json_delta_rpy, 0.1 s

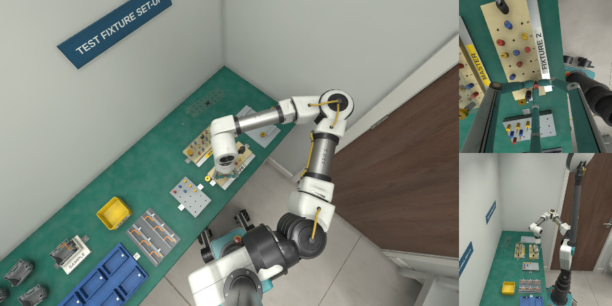R 377 -108 51, -1 3 -100, -95 32 2, 7, tips 0 -9 198, 10 5 198, -8 5 198. Base. Camera 152 -30 938, 33 -15 -93, -42 -91 0

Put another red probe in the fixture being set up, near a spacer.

{"arm": {"position": {"x": -0.1, "y": -0.1, "z": -1.6}, "rotation": {"roll": 0.6, "pitch": 0.1, "yaw": 0.0}, "grip": 0.00}}
